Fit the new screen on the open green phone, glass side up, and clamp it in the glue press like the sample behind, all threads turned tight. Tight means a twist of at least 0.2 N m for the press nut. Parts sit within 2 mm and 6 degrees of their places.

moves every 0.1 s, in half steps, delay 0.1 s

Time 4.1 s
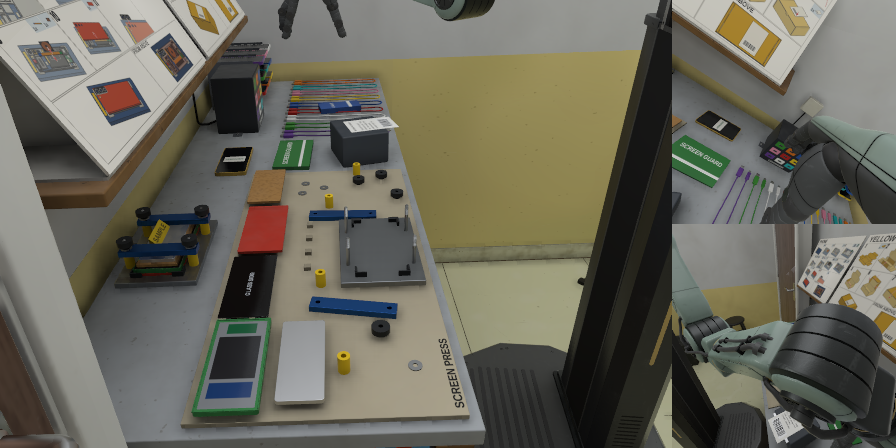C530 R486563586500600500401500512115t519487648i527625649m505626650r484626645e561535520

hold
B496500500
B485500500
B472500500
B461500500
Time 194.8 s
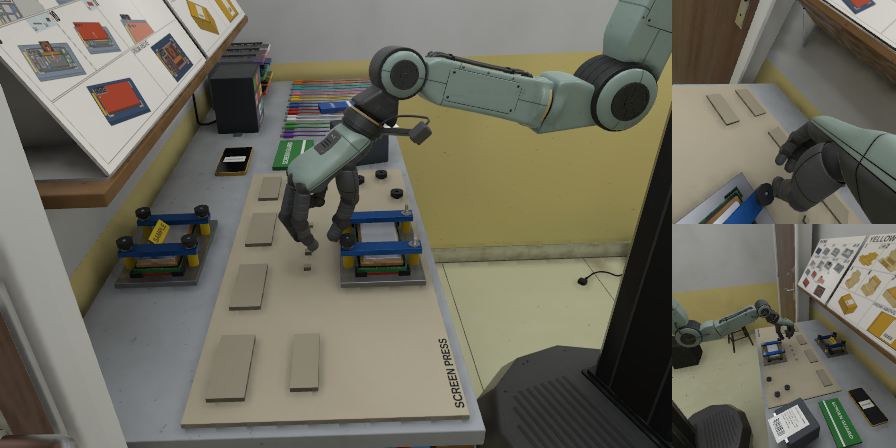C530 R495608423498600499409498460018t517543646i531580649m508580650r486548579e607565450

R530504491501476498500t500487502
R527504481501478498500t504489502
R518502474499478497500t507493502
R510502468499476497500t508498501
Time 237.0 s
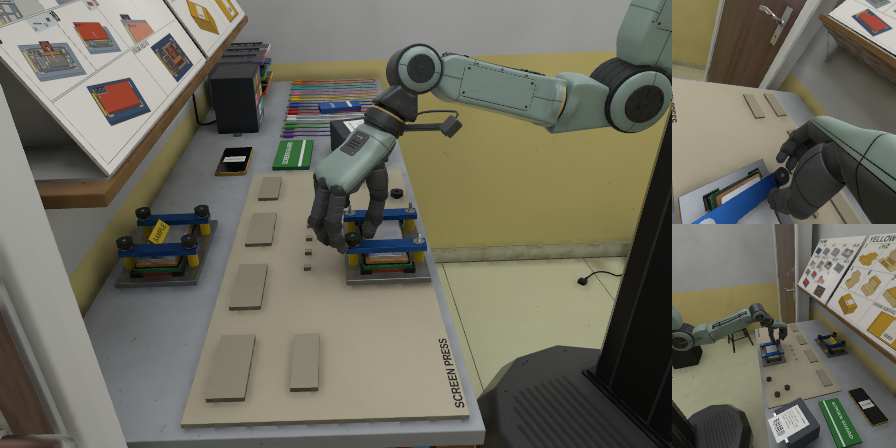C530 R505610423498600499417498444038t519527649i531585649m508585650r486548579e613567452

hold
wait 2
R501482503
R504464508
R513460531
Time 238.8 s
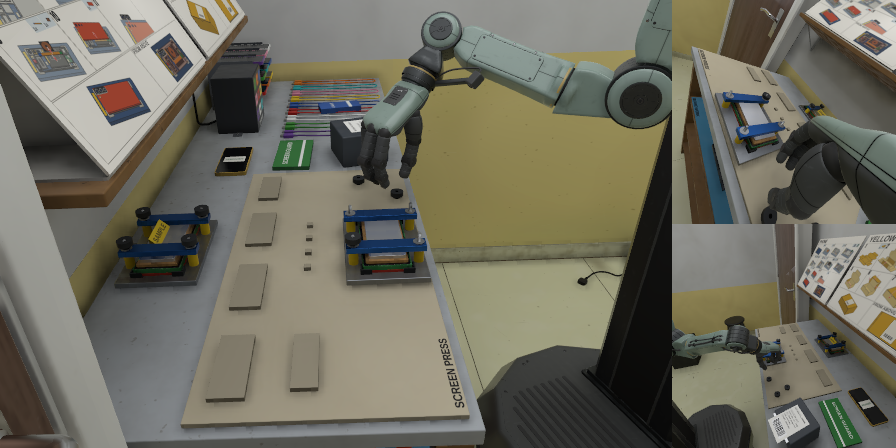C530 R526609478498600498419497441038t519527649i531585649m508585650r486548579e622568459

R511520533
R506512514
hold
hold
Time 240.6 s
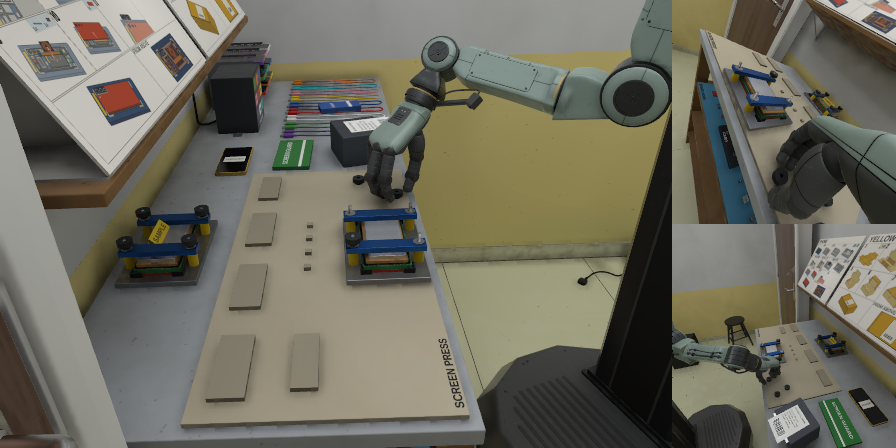C530 R528621485499600499420498440034t519530649i531583649m508582650r486548579e622568460

Rt500504500i500497500m500495500
Rt500504500i500497500m500495500
Rt500504500i500497500m500495500
Rt500504500i500497500m500495500
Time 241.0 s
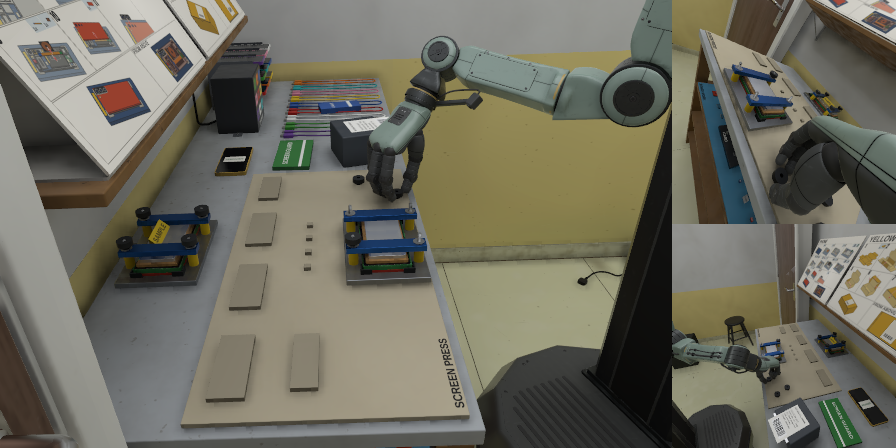C530 R528621485499600499420498440024t519535649i531580649m508576650r486548579e622568460

Rt500504500i500497500m500495500
Rt500499500i500497501m501500500
Ri500497501m500501500
Ri500496500
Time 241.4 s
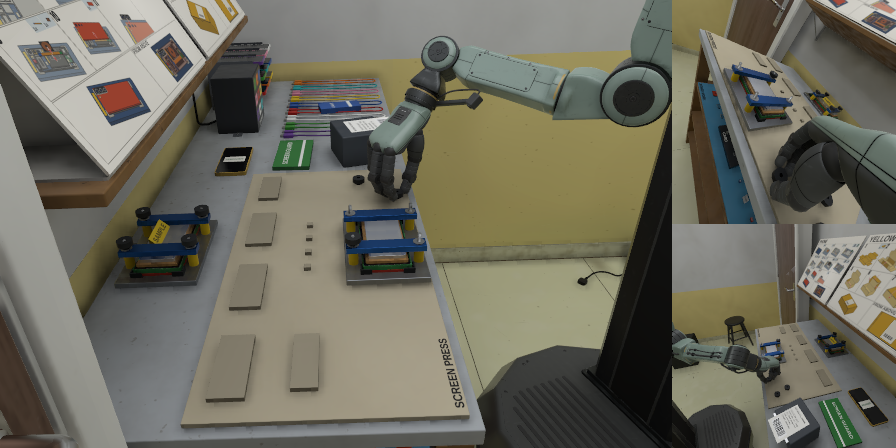C530 R528621485499600499420498440020t520536649i531576650m508574650r486548579e622568460

Ri500493500
Rt500502500i500498500m500499500
Rt500507499i500498499m500497499r500500499
Rt501511497i499497498m500495498r500500497
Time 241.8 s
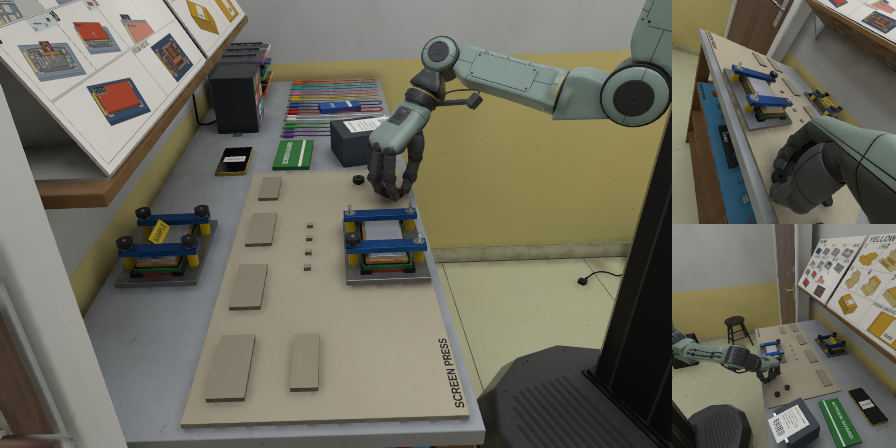C530 R528621485499600499420498440020t519534649i531573651m508574650r486548579e622568460

Rt501512497i499495498m500495498r500500496
Rt501508498m500497499
Rt501506499i499495499r500500497
Rr500500497
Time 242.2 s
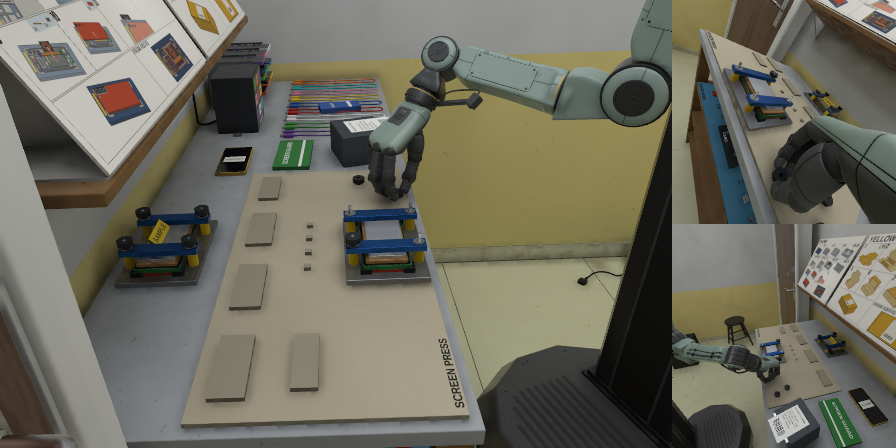C530 R528621485499600499420498440017t519537648i531574650m508572650r486548576e622568460

Rr500500497
Rr500501497
R499492497r500501497
R496482492500496500500
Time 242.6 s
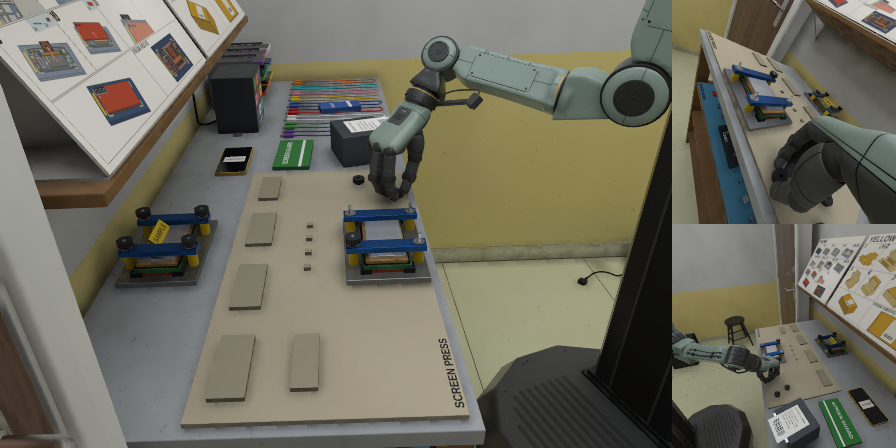C530 R528621485499600499420498440017t519536649i531574650m508572650r486548572e622568460

R488478479500486500500m500498499r500501498
R479476468500476500500
R471474458500468500500
R467472452500460500500r500502498
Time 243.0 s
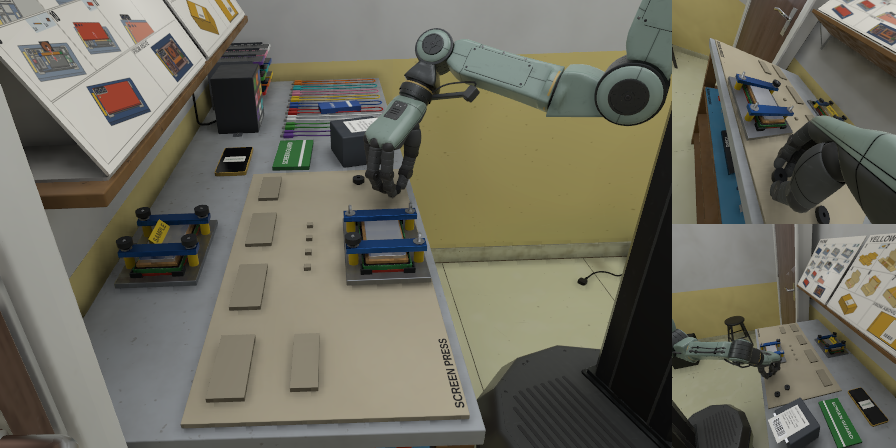C530 R525615479499600499428498430017t519536649i531574650m508572650r486550569e617567462

R464470447500452500500
R463468444498446499500t501508498i499495498m500497499
R461468444498444499500t501510498i499494498
R462468442498444499500t502510497
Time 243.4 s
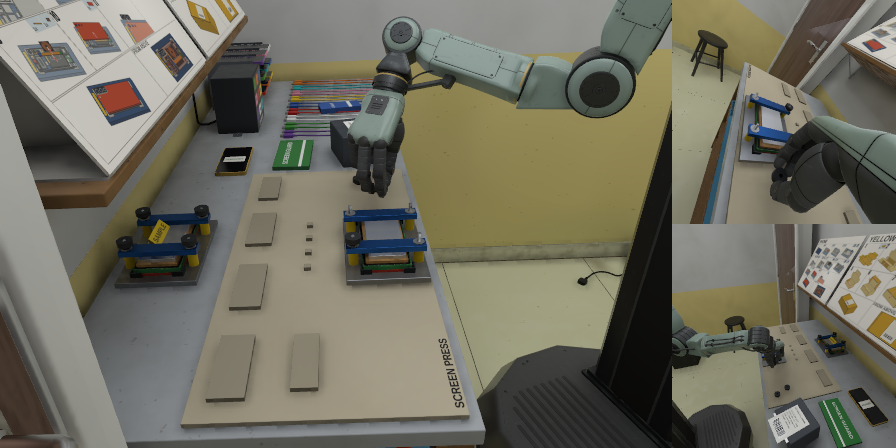C530 R518610469499600499455499411017t519536649i531574650m508572650r486552568e606564465

R462472442498448499500
R463474444498452499500
R467480450500460500500
R472488456500470500500
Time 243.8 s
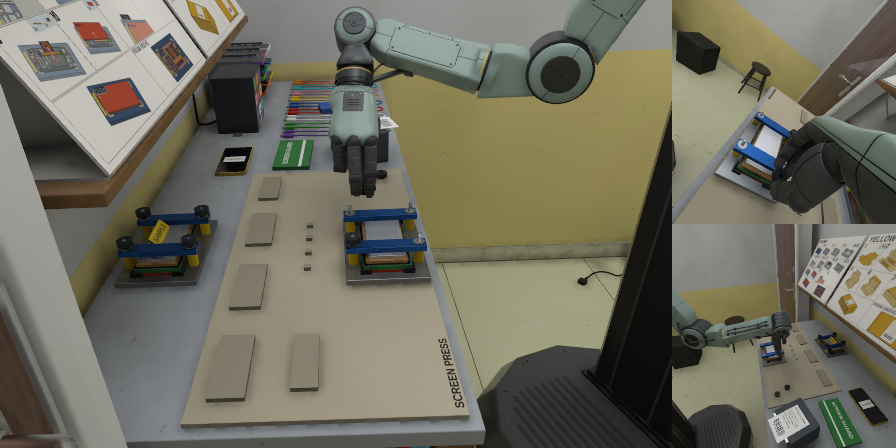C530 R509603456500600498494498400017t520537648i531574650m508572650r486552568e588558465

R479500468498482499500
R487510481
R496510492
R499502497499500502500t500506499i499495499m500498499
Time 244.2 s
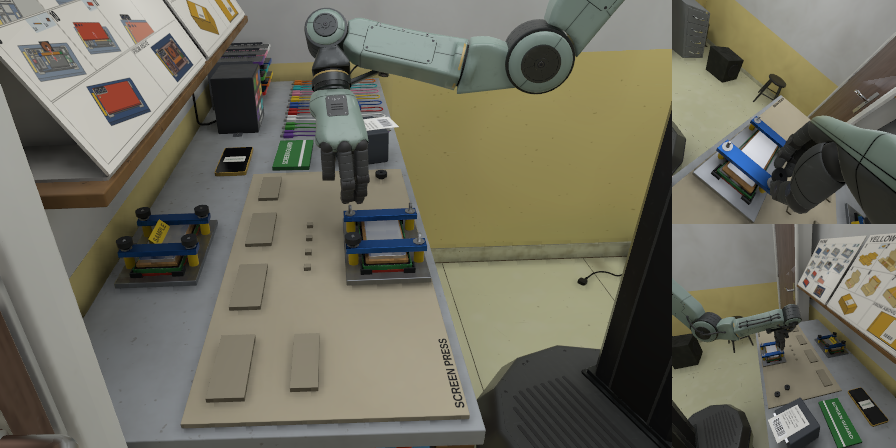C530 R505604448501600498510498400017t520537648i531574650m508572650r486552568e580554463

hold
hold
R499502502501500498500
R497504501501500496500
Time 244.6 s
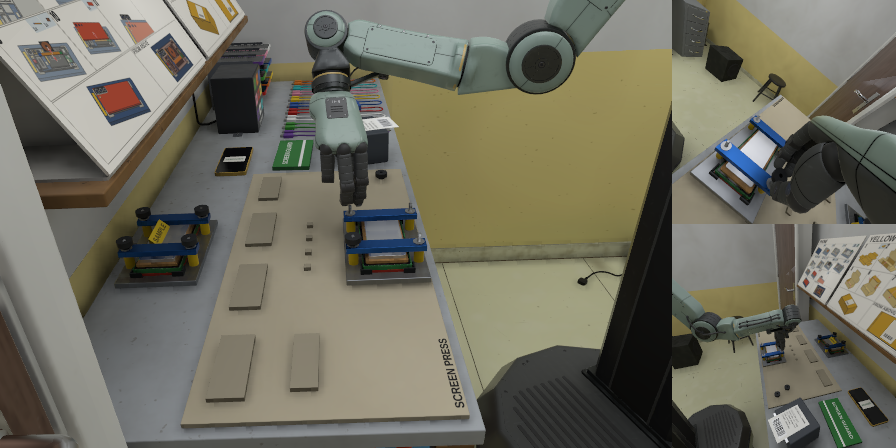C530 R504604448500600498510498401018t519536649i530574650m508572649r486552568e580554463

R498502499501500496500
R498502499501500496500
R498504499
R500506500
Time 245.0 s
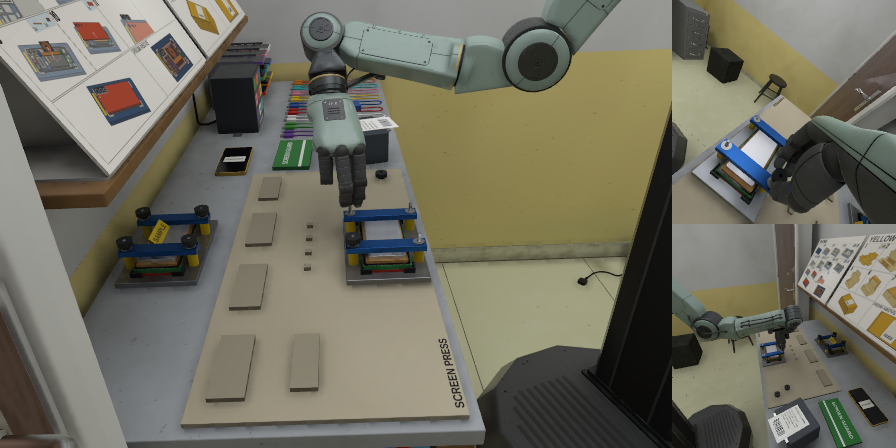C530 R504604448503600499510498400018t519536649i530574650m508572649r486552568e578552463

R500506500
R500506500
R500506500
R500506500
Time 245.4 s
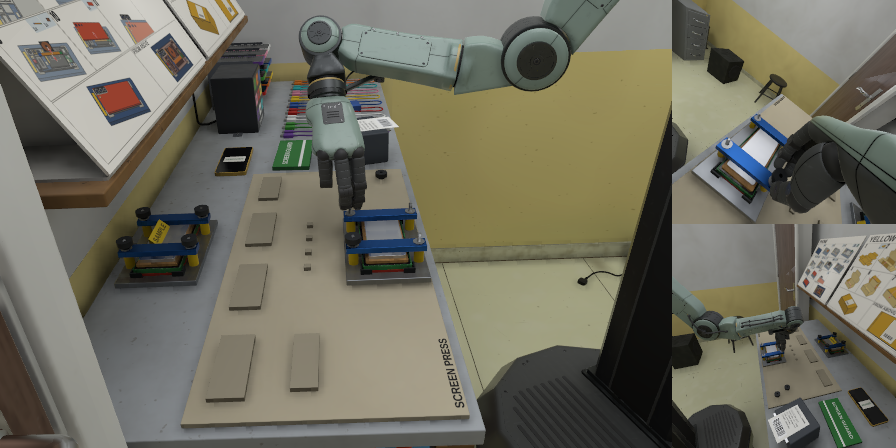C530 R504606448503600499510498400018t519536649i530574650m508572649r486552568e578552463

hold
hold
hold
R500504500t502510497i499495498m499497499
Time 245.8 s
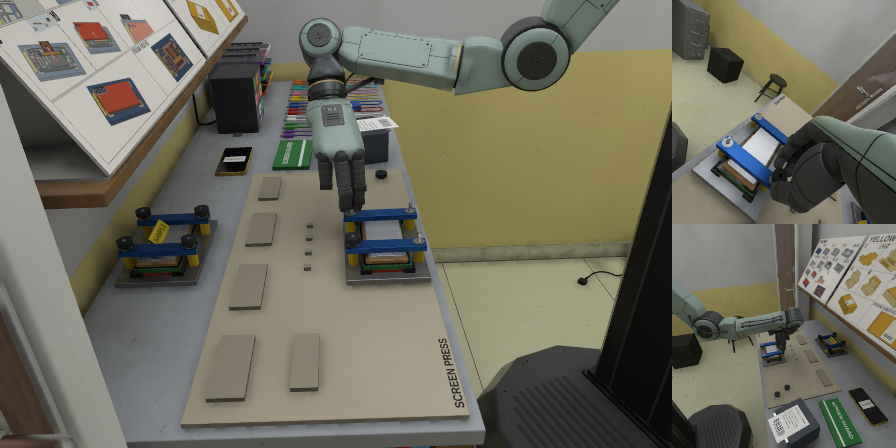C530 R504606448503600499510498400018t519536649i530574650m508572649r486552568e578552463

R500508500t502511497i499494498
R502508501499502504500t502512497i499493498m500496499
R504506501498504506500
R502504501499506504500
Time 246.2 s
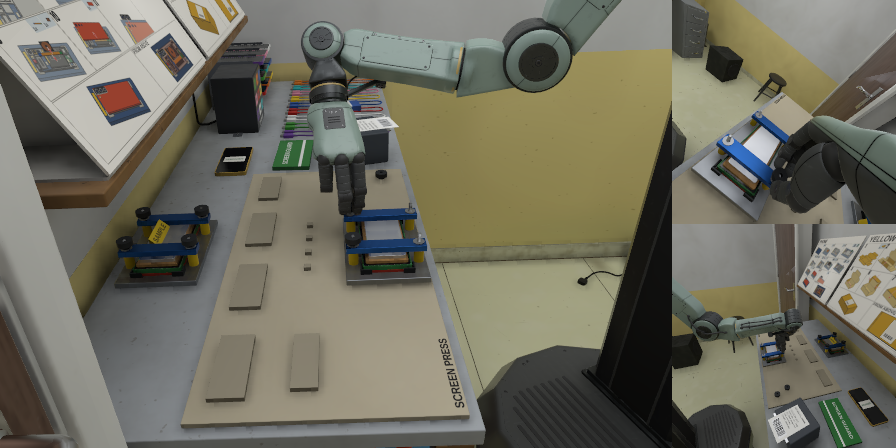C530 R504608448501600498508498400017t520537648i531574650m508572650r486552568e580554463

R502502501501516503500i499492497m500495498
R502502501502546501500t502513497i499491497
R502502501500574500500t502515496m499494498
R502502501500586500500t502516496m499494498
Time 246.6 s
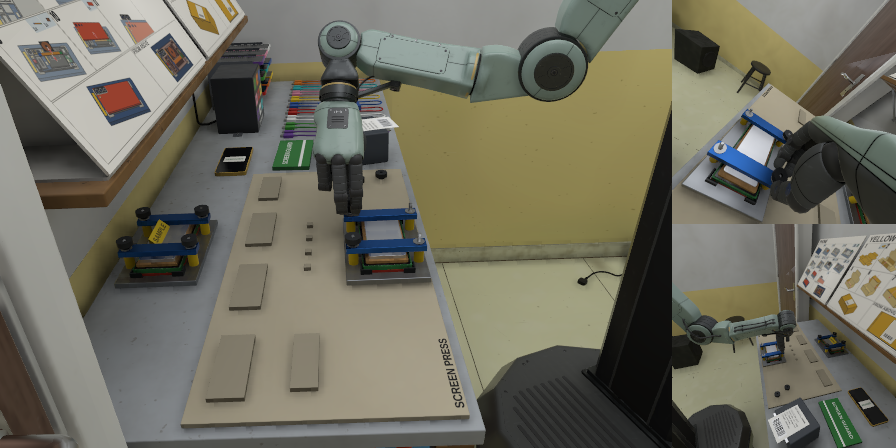C530 R504608448500600498476498403016t519537648i531573650m508572650r486552568e590559462

R503502499500588500500
R503502499500582500500
R503502499499576502500
R503502499499572502500
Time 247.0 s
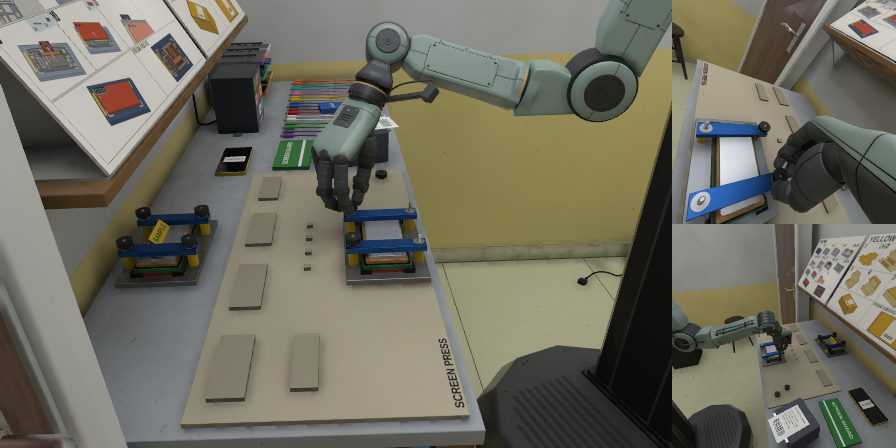C530 R504608448499600499423498436016t518537649i531573650m508572650r486552568e608566457

R503502499500568500500
R501502498502564501500
R501502498502560501500
R501502498500560500500t504515495i498491497
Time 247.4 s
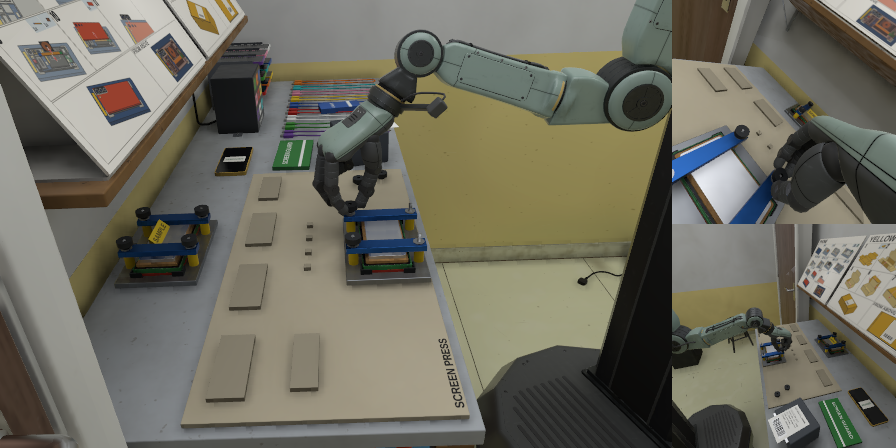C530 R504608448499600500402499480016t518538649i531573650m508572650r486552568e618567454

R501502498500558500500
R501502498502558501500
R501502498502558501500
R501502498500558500500
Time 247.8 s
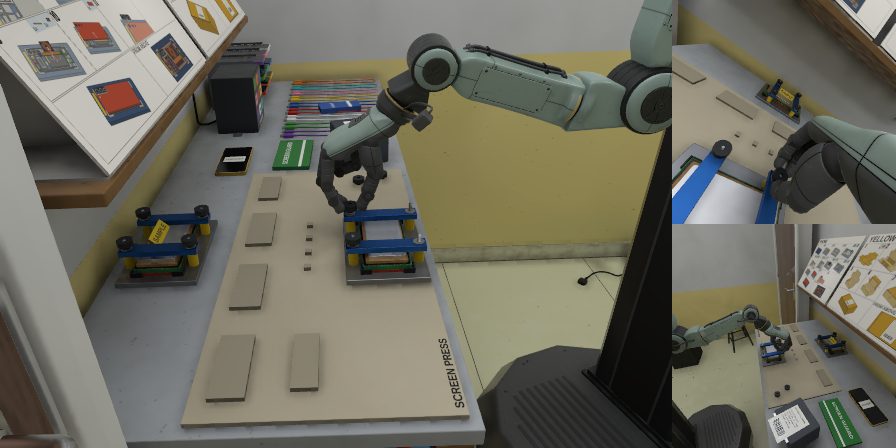C530 R504608448498600500403498524016t519537648i531573650m508572650r486552568e620568452

R501502498500560500500
R501502498500564500500
R499500497500566500500
R499502497501572498500
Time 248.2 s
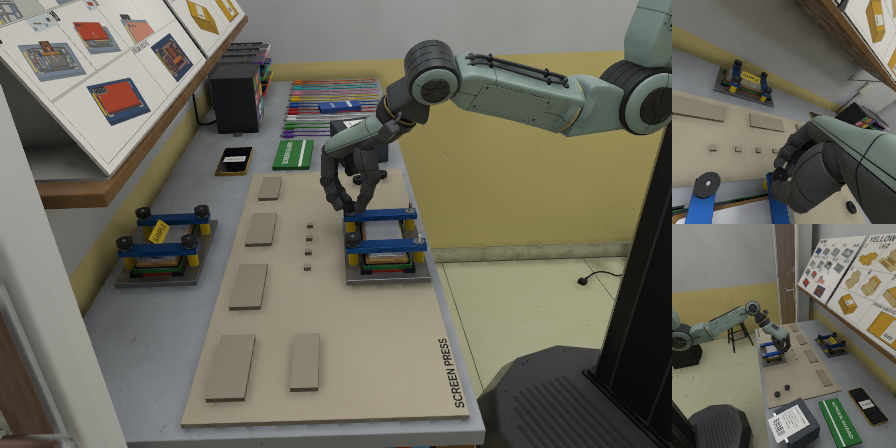C530 R505608448498600500421498562016t520538648i531573650m508572650r486552568e616567450

R499502497501578498500
R499502497501582498500
R499502497501584498500
R499500497501564498500
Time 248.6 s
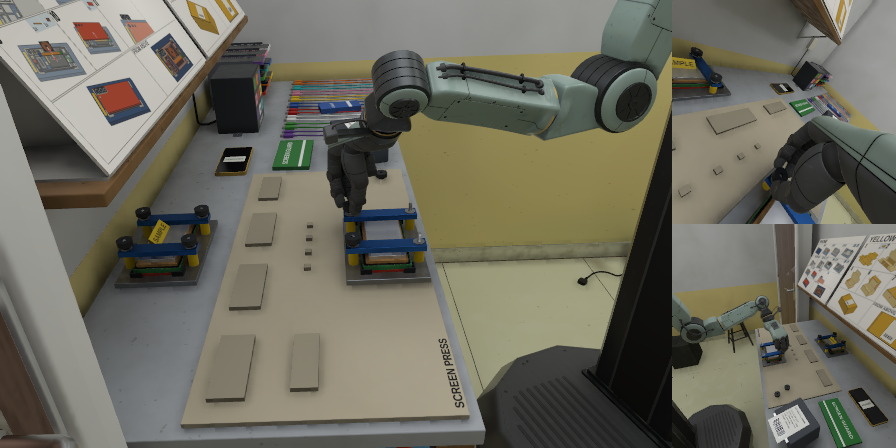C530 R504608448499600501478499597016t520538648i531573650m508571650r486552568e598562443

R499500497501530498500
hold
hold
R496500501500498500500t503514496
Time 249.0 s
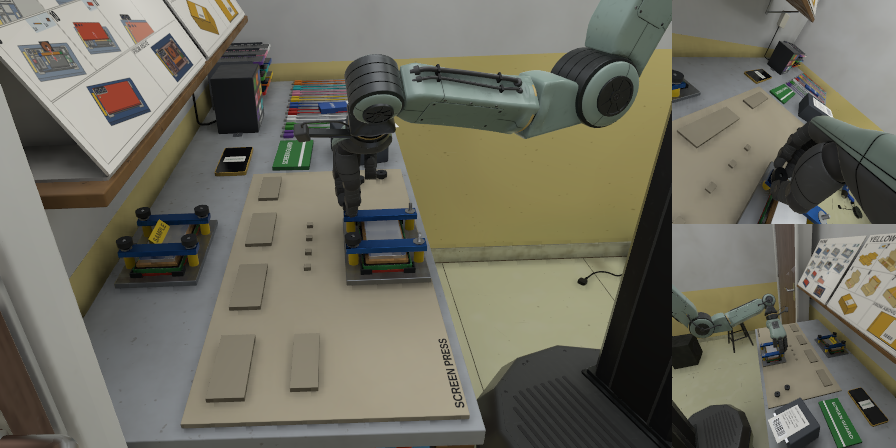C530 R505608448500600502490498600016t520538648i531574650m508571650r486552568e594560441

R482500509500490500500t501507499i499495499m500497499
R469500518500482500500t500501500i500501500m500501500
R466498527500478500500t502501500
R473500533500478500500i501505501
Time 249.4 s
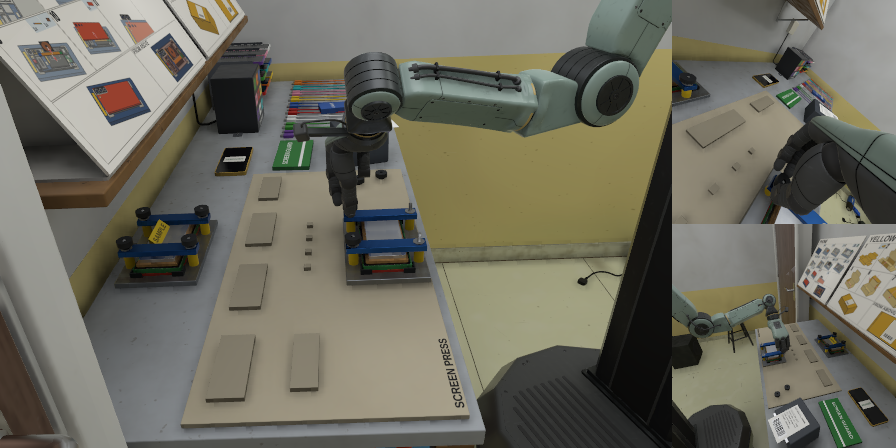C530 R500608450500600501478499598022t520531650i531573650m508572650r486552568e593560443

R491502535502478501500t500504498i500503500m500502500
R508500530501478503500i500503500m500502500
R519498521499478502500t496499499i500506500m500506500r500499501
R524500512500476500500t494495500m500507500r500498506
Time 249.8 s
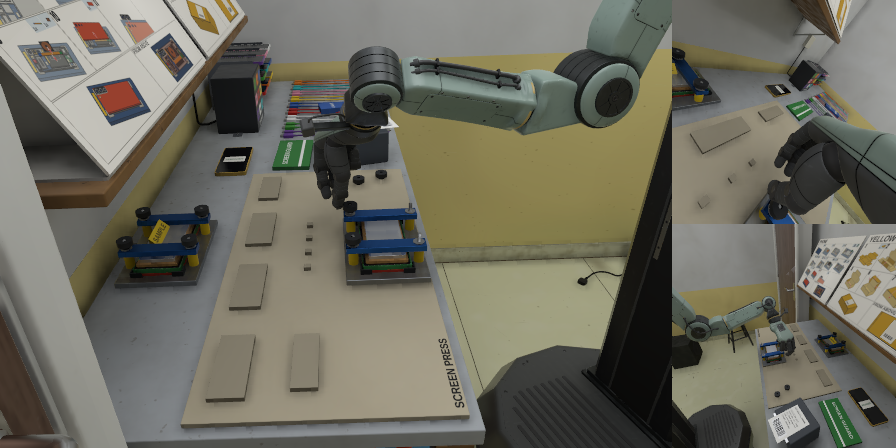C530 R499608457499600501463499593018t524538647i531577650m508575650r486552568e599563446

R524502503500476500500t493491501i500503500
R523504493500476500500t493488502r500499506
R519504481500476500500t494485502r500499506
R511502470500476500500t497484503r500499506
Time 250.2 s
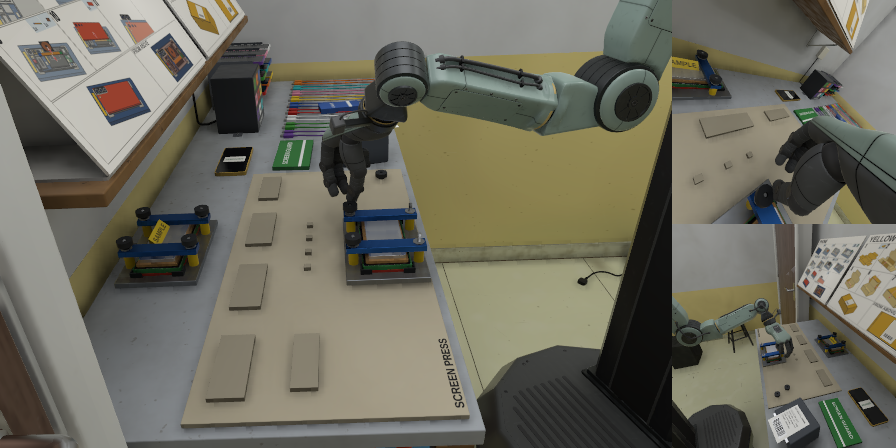C530 R504608456499600501447499585025t515536647i531580650m508580650r486549575e608565448

R502502467502476501500t501486502
R490502472500478500500t503492502
R481502479500478500500t504502500
R475500486500478500500t503508500
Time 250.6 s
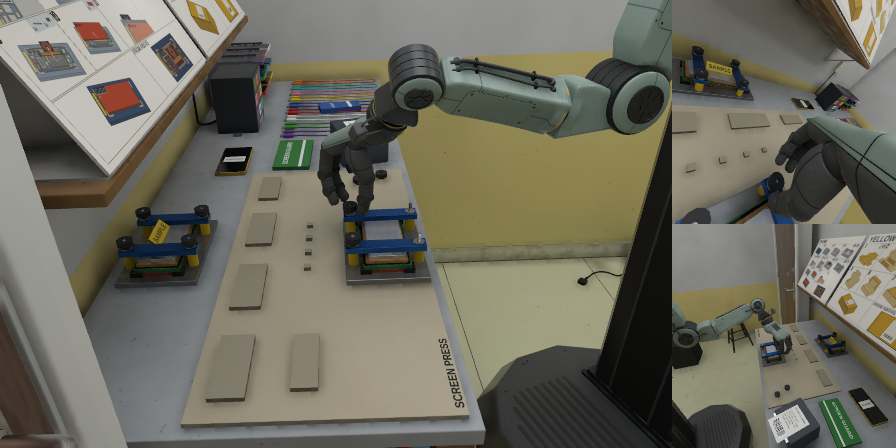C530 R503608450499600501434498575039t516522649i531580650m508580650r486549579e610566448

R475500492500478500500t503509499
R474498502499478502500t502508499
R476498511499478502500t502510499
R481500521500478500500t500512499
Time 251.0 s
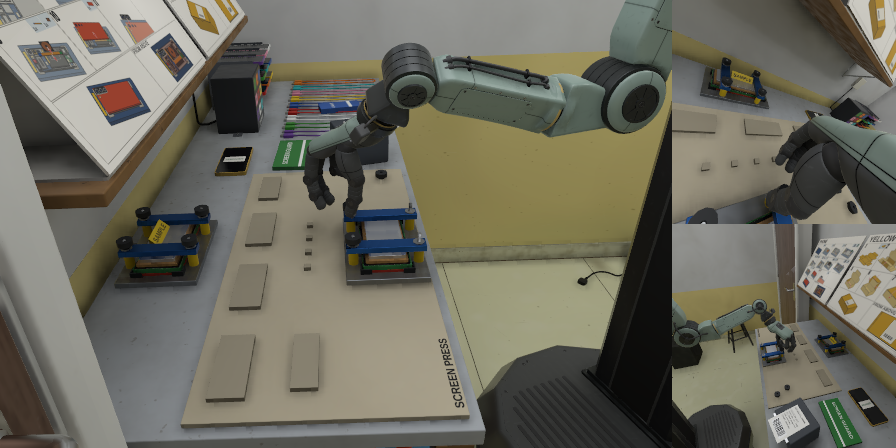C530 R497608449499600501421498561036t522525650i531580650m508580650r486549579e608565449

R492500527500478500500t497513498
R504500526499478502500t495509498
R518500522500478500500t492505499
R523500513500476500500t493499500
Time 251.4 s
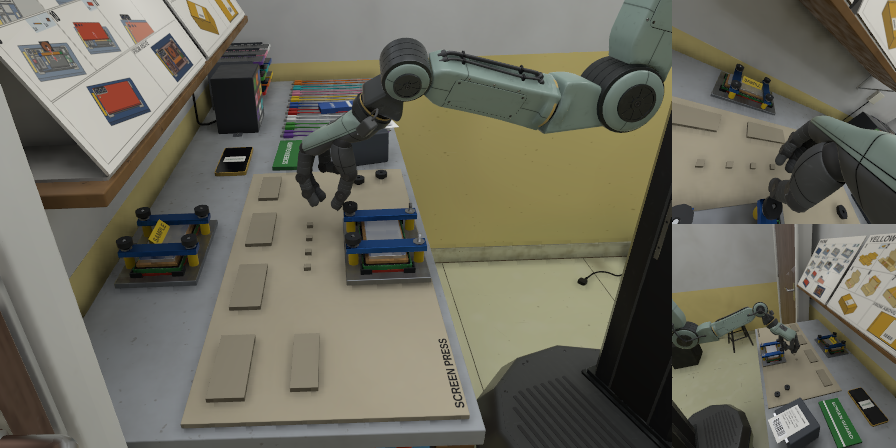C530 R496608454499600501412498547019t522542647i531580650m508580650r486549579e611566451

R527504502500476500500t494494501
R524502491500478500500t497492501
R521502479500478500500t499489502
R515502473500478500500t502488502
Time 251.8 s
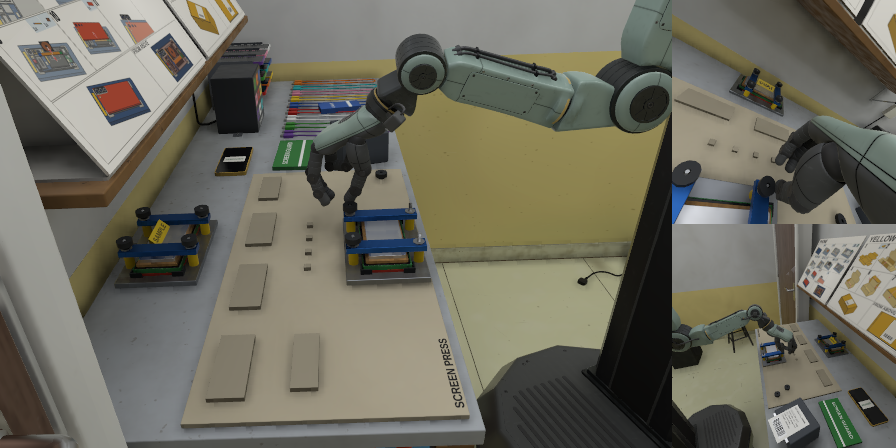C530 R501608453498600501405498530023t513539647i531580650m508580650r486549579e617567452

R506504468500478500500t505490502
R494502465500478500500t508493502
R482500471498478499500t509498501
R474498482498478499500t508502501
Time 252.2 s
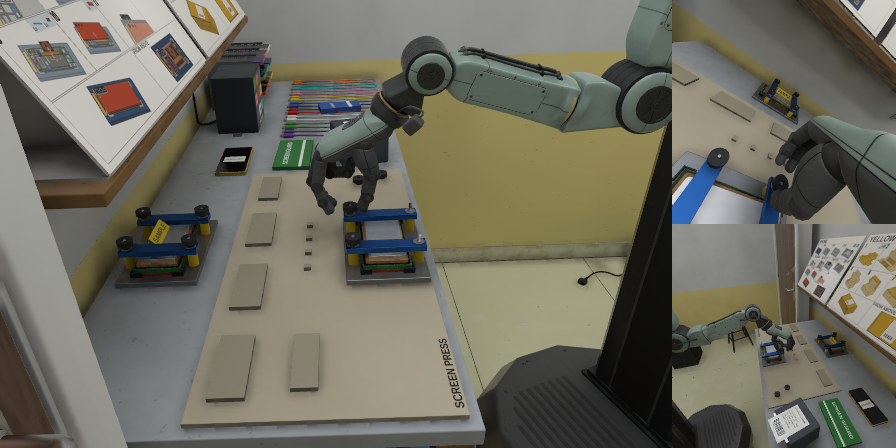C530 R501609446498600501401498513037t517524649i531580650m508580650r486549579e616567452

R473500492500478500500t506506500
R475500500499478502500t503508499
R478498510499478502500t500510499
R484498518500478500500t497510499
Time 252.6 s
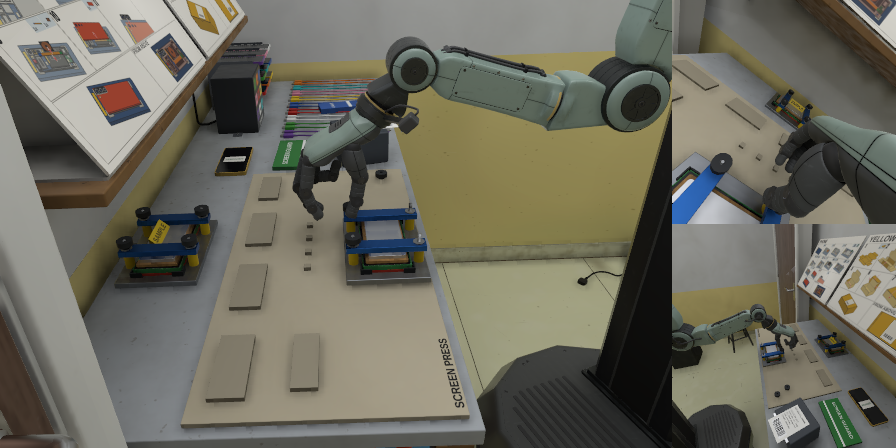C530 R496609445498600500400498496034t528527650i531580650m508580650r486549579e612566453

R492500525500478500500t493509499
R504500528500478500500t491504499
R518502522500476500500t489498500
R527504513500476500500t491493501
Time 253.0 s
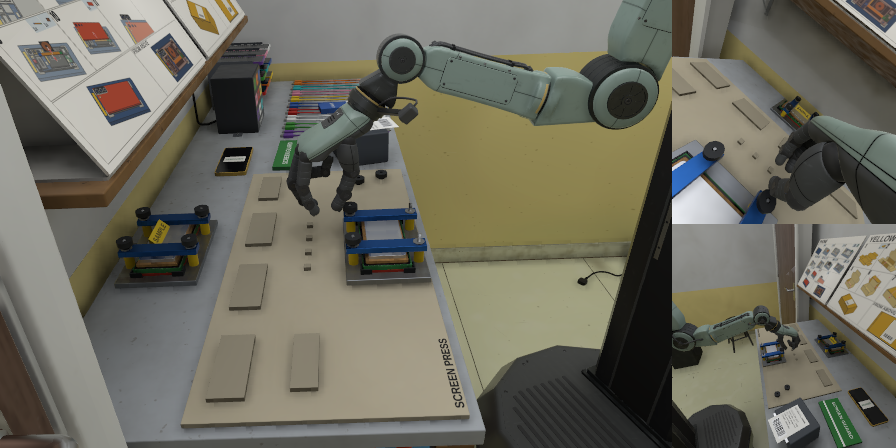C530 R495608450498600500402498479018t522543647i531580650m508580650r486549579e610566455

R531504501500478500500t493489502
R530504491499478497500t497487502
R526504479499478497500t501487502
R519504472501478498500t506490502
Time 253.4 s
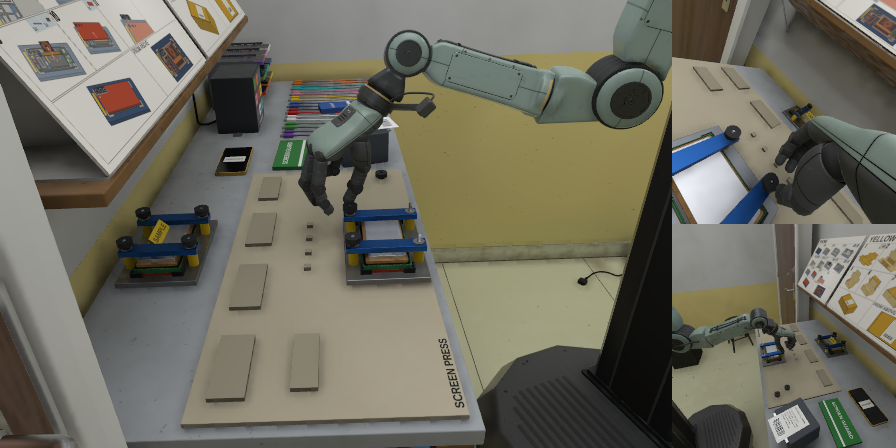C530 R501608449498600499407498462030t510532648i531580650m508580650r486549579e613567455

R508502467500476500500t509495502
R500500466498476499500t509500501
R489500474498478499500t508504500
R478500483500478500500t506508499
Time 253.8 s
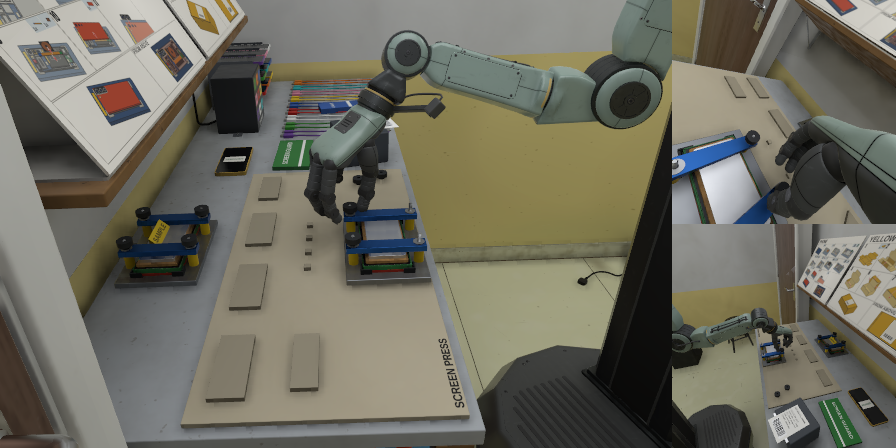C530 R502609442498600499416498446039t520522650i531580650m508580650r486549579e610566455

R475500492500478500500t503510499
R475500500498478499500t498512498
R480500511498478499500t494510499
R485498522500478500500t492509499
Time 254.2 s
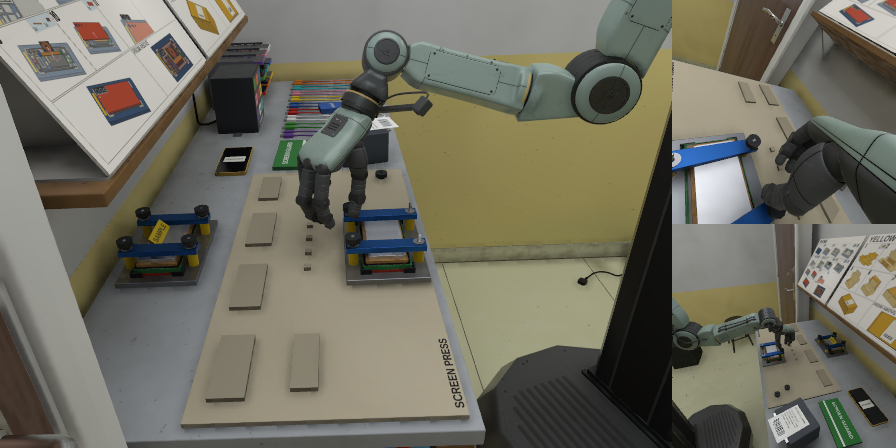C530 R498609441499600498426498433028t531533648i531580650m508580650r486549579e602564457

R494498527502476501500t490503500
R508502528500476500500t489496500
R520502523500478500500t491492501
R529504513501478498500t494488502
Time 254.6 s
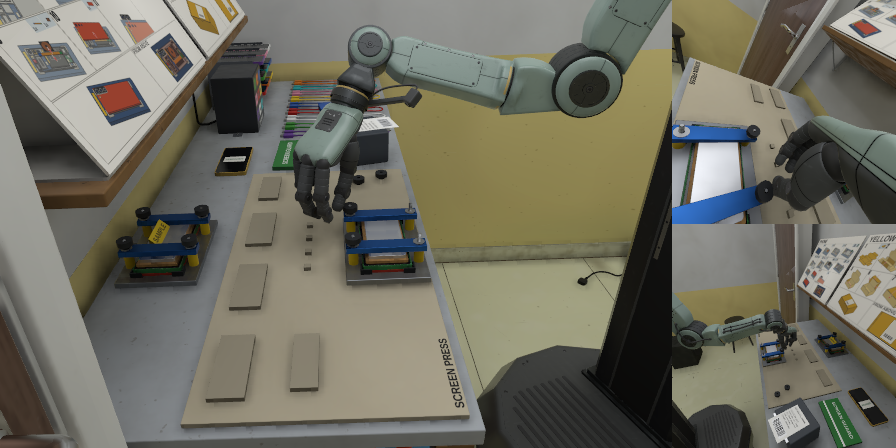C530 R497608446498600498437497422017t518544646i531580650m508580650r486549579e598562459

R533504502501476498500t499487503
R532504491501476498500t503487503
R529504482501478498500t507491502
R522502476499478497500t510496501
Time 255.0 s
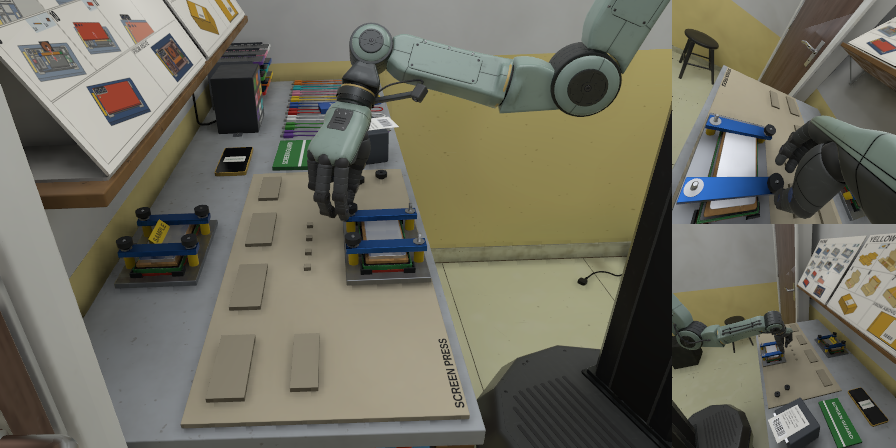C530 R504609445498600499453498412036t511526649i531580650m508580650r486549579e598562460

R513502471499478497500t510502500
R501502469501478498500t509507500
R491500476501478498500t505511499
R483500482501476498500t501513499
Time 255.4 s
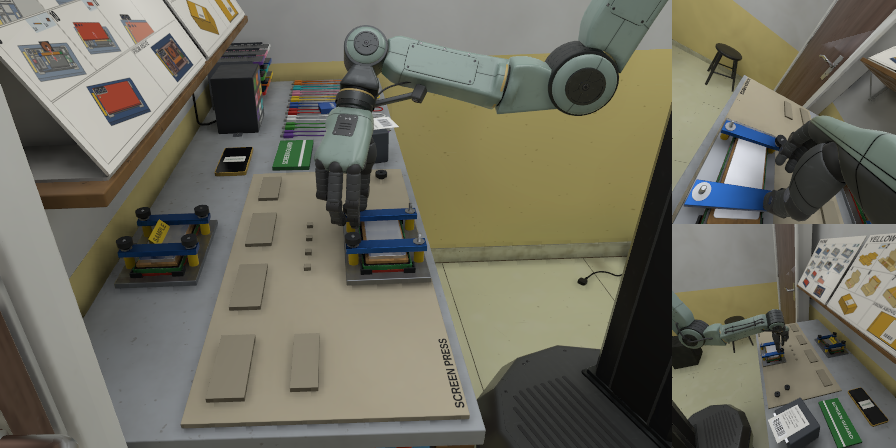C530 R505609440499600499467498406040t524521650i531580650m508580650r486549579e596562459

R477500493500476500500t496514498
R476498503498478499500t493511498
R477498514499476502500t491508499
R482498524499476502500t488501500
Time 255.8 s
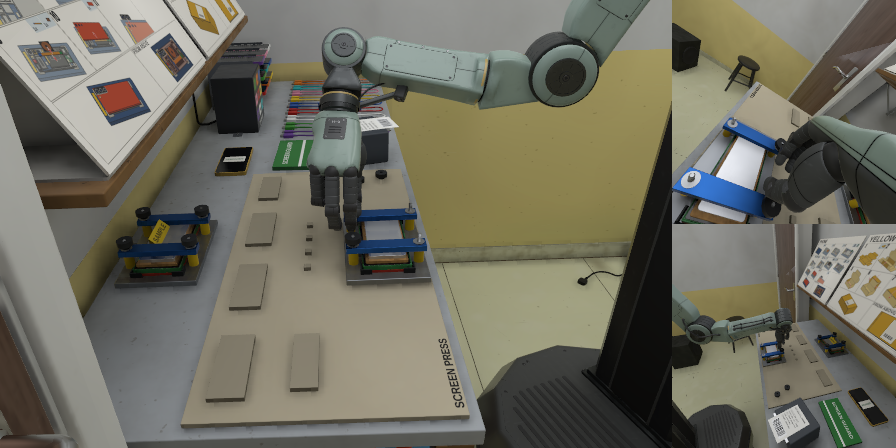C530 R502609439500600498484498401021t529540647i531580650m508580650r486549579e588558459

R497502529501476498500t489495501
R509502530501476498500t489489502
R518502531500478500500t492483504
R523502532502480501500t496479505
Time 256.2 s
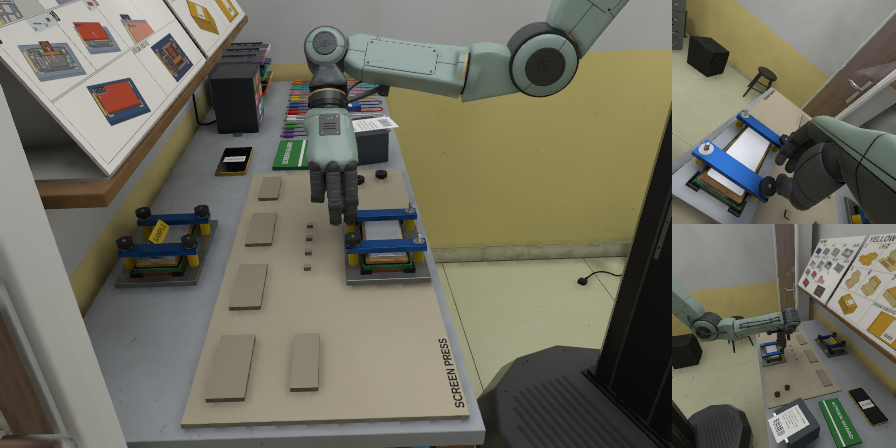C530 R502608444499600497504497400016t512545645i531580650m508580650r486549579e580554462

R519506527503488499500t502479504
R511508520501496496500t506482504
Rt506496501
Rt505505500
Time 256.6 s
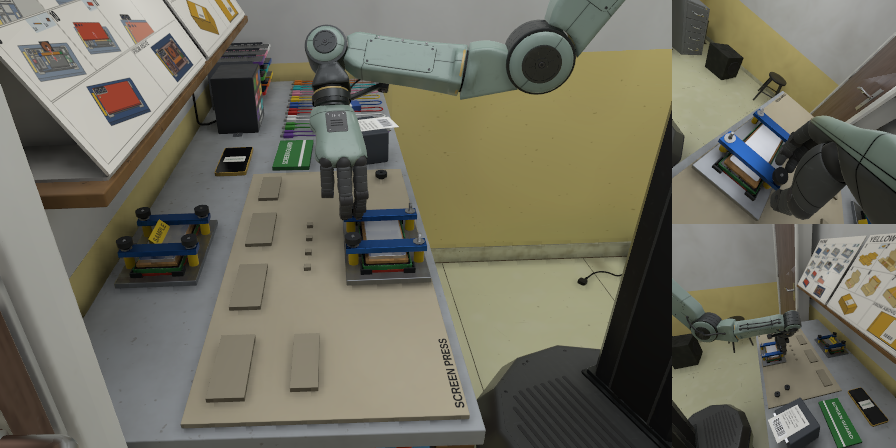C530 R504609449500600498510498400037t515524650i531580650m508580650r486549579e580554463

R500500500t505507499
Rt502506499
Rt501505499i500498500m501499500
R502500501t500506500i500495500m501495500
